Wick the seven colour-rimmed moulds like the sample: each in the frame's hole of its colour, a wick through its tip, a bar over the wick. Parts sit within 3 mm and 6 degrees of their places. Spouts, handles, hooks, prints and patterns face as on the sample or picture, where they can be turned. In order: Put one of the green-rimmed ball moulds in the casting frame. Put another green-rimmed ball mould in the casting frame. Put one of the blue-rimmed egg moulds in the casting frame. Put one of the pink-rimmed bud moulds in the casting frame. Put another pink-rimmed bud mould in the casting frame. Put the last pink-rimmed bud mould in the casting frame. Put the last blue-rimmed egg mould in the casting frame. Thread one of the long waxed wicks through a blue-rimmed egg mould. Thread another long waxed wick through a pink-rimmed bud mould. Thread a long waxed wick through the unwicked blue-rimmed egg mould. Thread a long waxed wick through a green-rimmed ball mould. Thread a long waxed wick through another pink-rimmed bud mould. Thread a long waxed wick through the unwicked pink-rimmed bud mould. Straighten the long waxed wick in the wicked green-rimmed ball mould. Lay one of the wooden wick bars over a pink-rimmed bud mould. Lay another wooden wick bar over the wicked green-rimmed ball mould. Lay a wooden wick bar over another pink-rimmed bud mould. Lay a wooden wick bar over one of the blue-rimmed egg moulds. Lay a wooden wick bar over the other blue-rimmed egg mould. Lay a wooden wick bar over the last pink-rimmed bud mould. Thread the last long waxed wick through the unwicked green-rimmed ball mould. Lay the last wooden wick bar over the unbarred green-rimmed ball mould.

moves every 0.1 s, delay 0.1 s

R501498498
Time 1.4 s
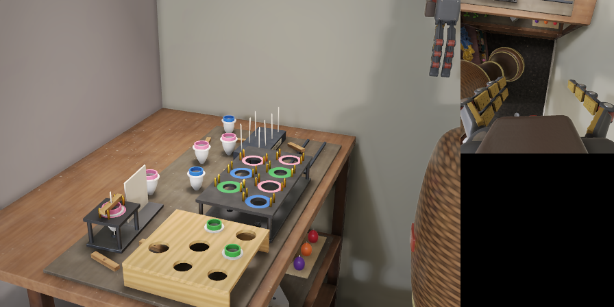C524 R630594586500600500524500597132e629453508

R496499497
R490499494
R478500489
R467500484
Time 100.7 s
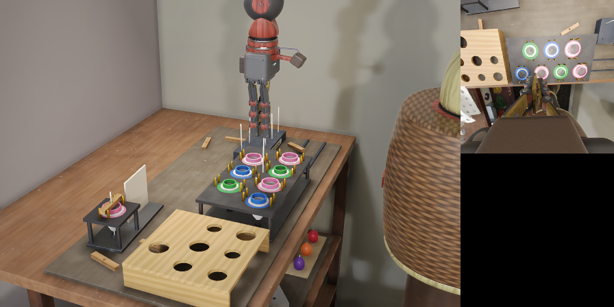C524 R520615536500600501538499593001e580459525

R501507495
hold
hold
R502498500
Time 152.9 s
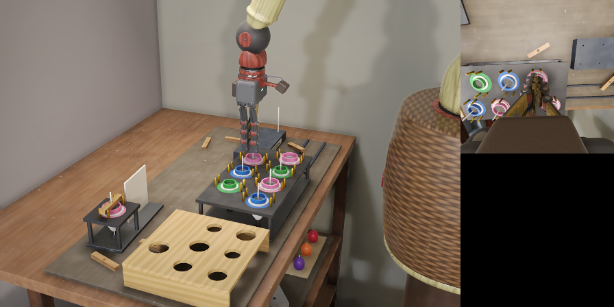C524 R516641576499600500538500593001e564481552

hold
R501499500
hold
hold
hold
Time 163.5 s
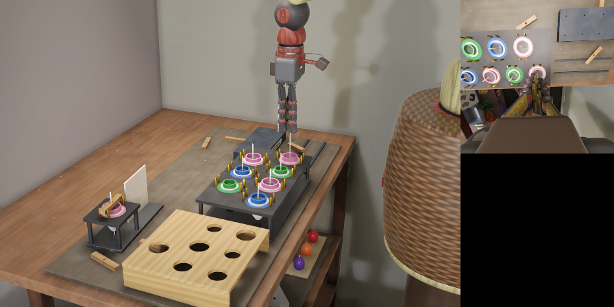C524 R539630577501600500538500593001e580468550

R502517500
R503516499
R502514499
R502513499
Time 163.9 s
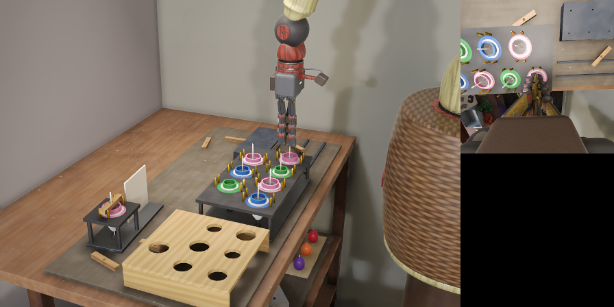C524 R540638577501600500538500593001e576473553

R502509500
hold
hold
hold
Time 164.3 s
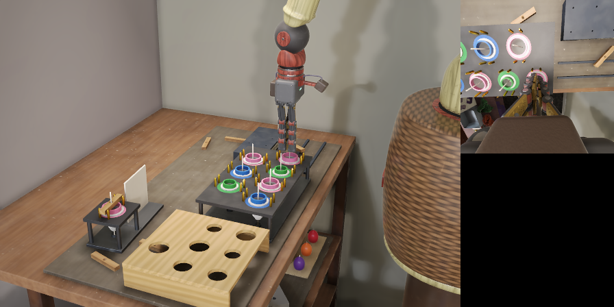C524 R540641577501600500538500593001e575476554

R501499500
hold
hold
hold
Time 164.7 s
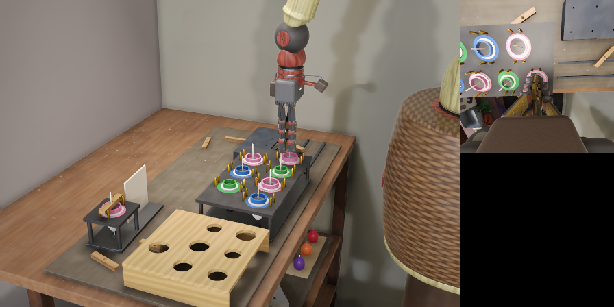C524 R540641578501600500538500593001e575476554

hold
hold
hold
hold
R501498500500500500510
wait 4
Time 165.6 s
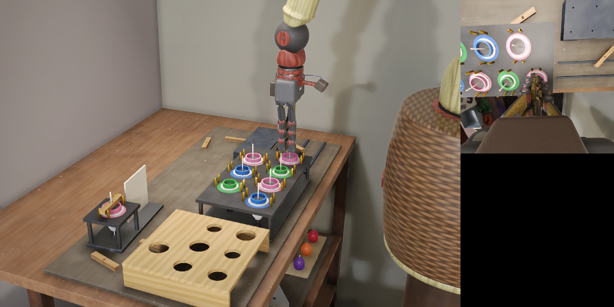C524 R540641578501600499538500593007e575476554

hold
R501498499
R501494499
R501488498
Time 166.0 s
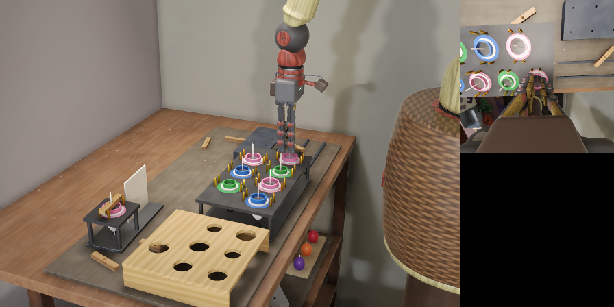C524 R540641577501600500538500593016e575475554

R500479495
R497473488
R491475475
R486483465
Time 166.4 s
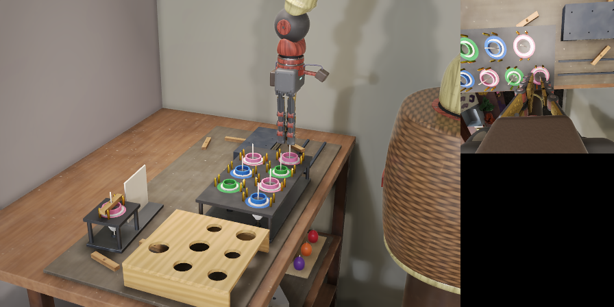C524 R539633574500600500538500593016e578470550

R486492463500500500500
R487498469
R492504479
R497506489
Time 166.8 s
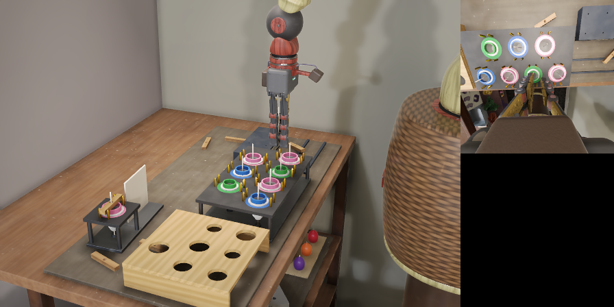C524 R533630560501600501538499593016e577467541

R500504497
R501501500
hold
hold
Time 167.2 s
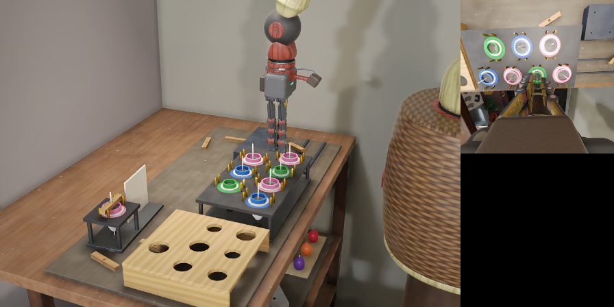C524 R532632559501600500538500593016e575468540

hold
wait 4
R502499501
hold
hold
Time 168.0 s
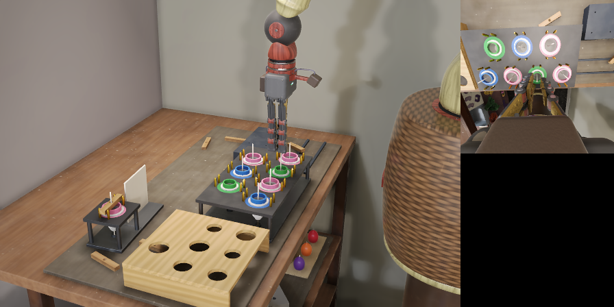C524 R532632559500600500538500593016e575468540

R501498501
hold
R501499501
R501503500
R501507500
R501512500
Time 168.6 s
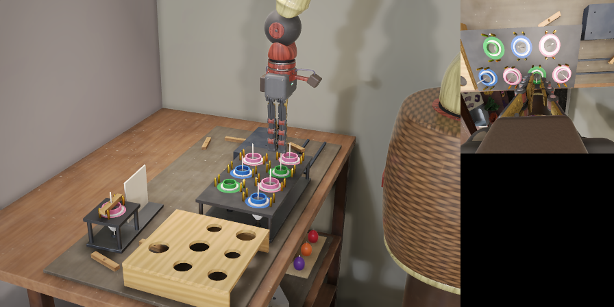C524 R532633559500600500538500593016e575469541

R501515500
R502514500
R501509500
hold
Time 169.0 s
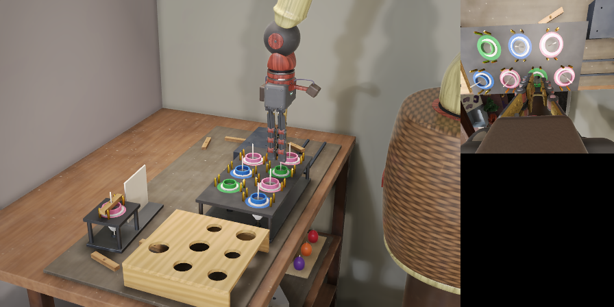C524 R532639559501600500538500593016e571473542

R502500500
hold
hold
R501499500500500501484
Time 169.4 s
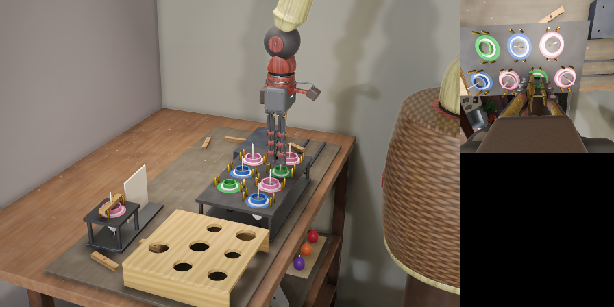C524 R532640559500600500538500593016e570474543

hold
hold
hold
hold
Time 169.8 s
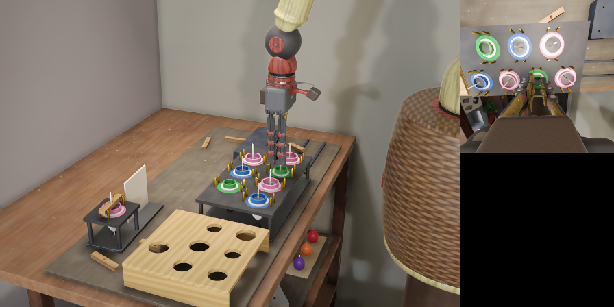C524 R532640559500600500538500592016e571474543

hold
hold
hold
hold
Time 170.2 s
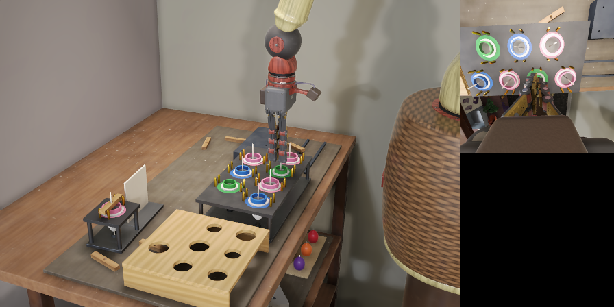C524 R532640559500600500538500593002e571474543

hold
hold
hold
R501500501
R501502501
